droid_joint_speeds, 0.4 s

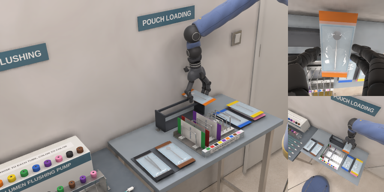R joints 103 45 -128 101 -67 2 -109, 733 -391 120, -4 -11 -99, -29 -95 12, 81, tips 0 -52 177, 15 51 178, -15 52 178. Torso joints 859. Base. Camera 21 936 859, 57 -69 -44, -79 -61 -6

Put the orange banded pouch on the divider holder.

[-0.11, 0.03, 0.12, -0.04, -0.06, -0.06, -0.04, 0.45, 0.000, -0.011, 0.000, 0.000, 0.008, 0.000, 0.000, 0.010, 0.000, 0.004, 0.000, 0.000, 0.000]
